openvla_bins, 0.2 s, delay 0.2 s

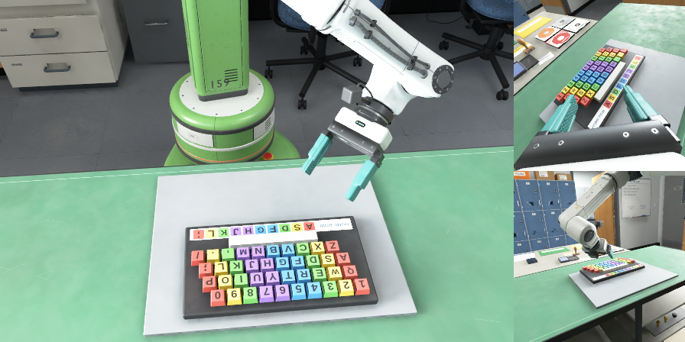R 128 16 789, -54 84 2, -73 -49 49, 84. Base. Camera 722, 0 -70 -72

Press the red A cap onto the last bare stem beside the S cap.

128 128 128 128 129 127 254 128 128 128
